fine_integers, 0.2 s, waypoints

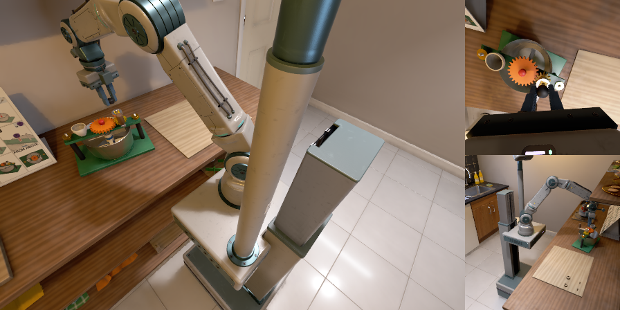R 596 147 230, 0 -1 -100, 28 -96 1, 23. Base. Camera -166 336 678, 43 -52 -74, -72 -69 6
59588,14696,23006,31046,4397,55,2292,0,0,0

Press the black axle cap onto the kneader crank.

59605,14632,23013,31058,4406,68,0,-2,1,0
